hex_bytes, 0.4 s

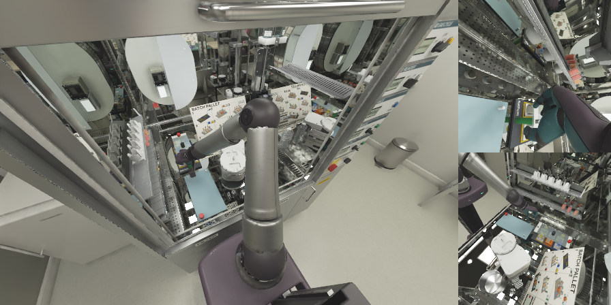R -235 662 550, 2 91 41, -100 -1 7, 26, tips 15 18 125, 15 76 125, 6 44 74, -10 40 66, -21 39 59. Base. Camera 785, 0 72 70, 100 0 0

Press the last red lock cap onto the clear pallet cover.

C305FC7207CC904748B99800800800800800800800800800800800800800800800800800800
